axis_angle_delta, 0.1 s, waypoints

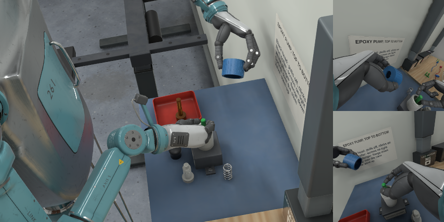R 408 11 132, 41 72 -55, 87 -50 -1, 7, tips 18 31 124, 21 60 125, 7 45 63. L 510 116 212, -28 -77 -57, -94 35 0, 45, tips 14 -16 124, 21 -76 125, 4 -76 125. Camera 337 -719 955, -1 70 -72, 98 -12 -13

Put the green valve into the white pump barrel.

right position: -0.1 0.0 0.0; gripper: 1.0; thumb: -0.2 -0.2 0.1; index: -0.4 0.4 0.0; middle: -0.1 0.0 0.7
left position: 0.0 0.0 0.0; rotation: 0.49 0.76 0.44 0.4; gripper: 3.1; thumb: 0.2 -2.2 -0.4; index: -0.1 1.4 -0.3; middle: 0.0 0.7 -0.1
